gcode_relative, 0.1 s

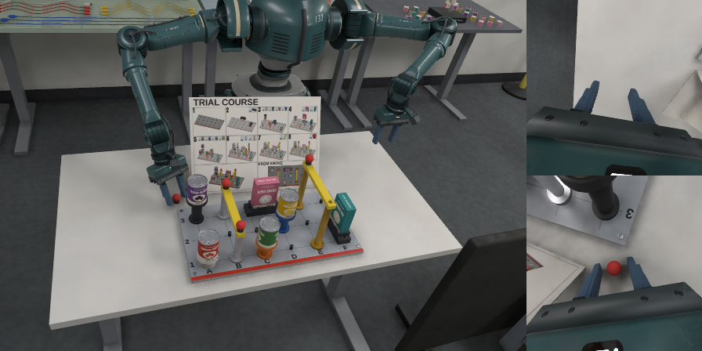R 440 -455 19, 35 20 -92, 50 -87 0, 45. L 403 254 140, -1 0 -100, 1 -100 0, 52. Base. Camera 1367 -590 934, -70 31 -65, 30 95 12

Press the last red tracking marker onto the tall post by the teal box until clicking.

T1 G91 G1 X0.0 Y0.0 Z0.0 A0.0 B0.0 C0.0 S4.8
